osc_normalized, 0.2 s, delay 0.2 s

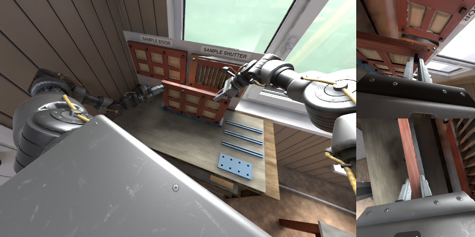R 630 136 238, -11 49 -86, 98 21 0, 22. L 522 446 228, 92 -38 0, 0 0 100, 13. Base. Head 34 54. Camera 108 41 708, 48 33 -81, 56 -83 0

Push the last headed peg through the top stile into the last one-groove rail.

[0.000, 0.000, 0.000, 0.000, 0.000, 0.000, 1.00, 0.028, 0.009, 0.000, 0.000, 0.000, 0.000, 1.00, 0.000, 0.000, 0.000, 0.000, 0.000]
